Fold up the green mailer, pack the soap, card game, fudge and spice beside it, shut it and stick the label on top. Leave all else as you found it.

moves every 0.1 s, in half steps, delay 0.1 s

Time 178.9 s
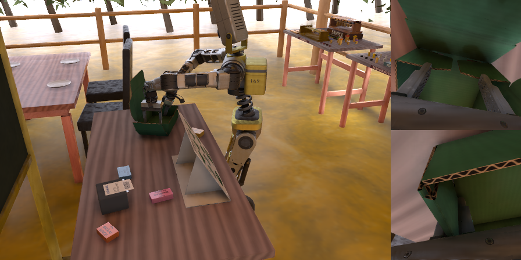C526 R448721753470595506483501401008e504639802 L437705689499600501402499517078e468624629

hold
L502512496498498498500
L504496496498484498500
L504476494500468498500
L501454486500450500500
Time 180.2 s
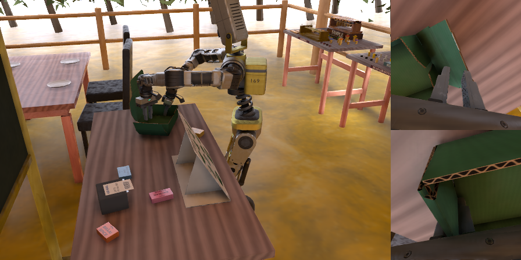C526 R448721753470595506484501401008e504639802 L433689666500600500433500426020e476614611

L487520427500434500500
L490540443500446500500
L493556460500460500500
L497560484500478500500
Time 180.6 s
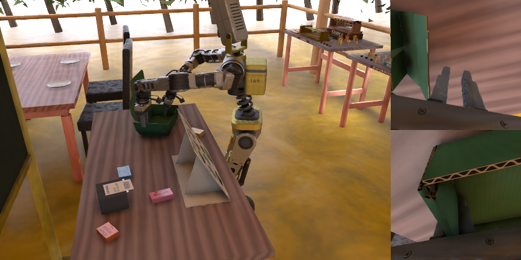C526 R448721753470595506484501401008e504639802 L431694650500600501478501403020e480618602

L501552508
L507522544504500500500
L513490573508500499500e482490531
L513466579512500497500
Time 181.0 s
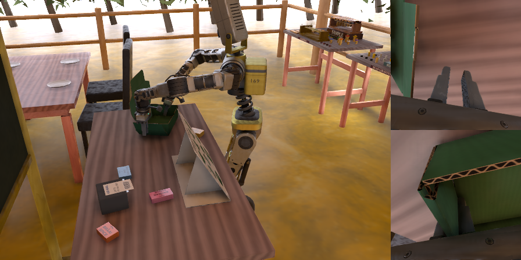C526 R448721753470595506484501401008e504639802 L431703653500600502484502401020e479621604

L513456571516502497510
L512460567520502497500
L512468567524500496515
L512482563524500496500
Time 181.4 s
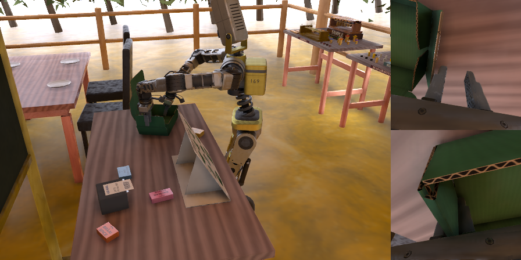C526 R448721753470595506484501401008e504639802 L434694669502599513484513402030e476618608

L510496559524500494512
L510510559526500494500e493518511
L510522557526500496500
L509538551524500496500
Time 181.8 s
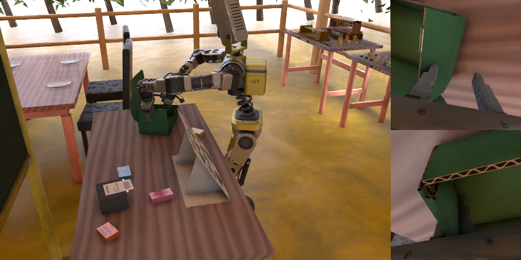C526 R448721753470595506484501401008e504639802 L436693682505595531485531406056e475621610

L507550546518500499500
L506560534509500509500
L505564522501500522496
L505556508488498527500
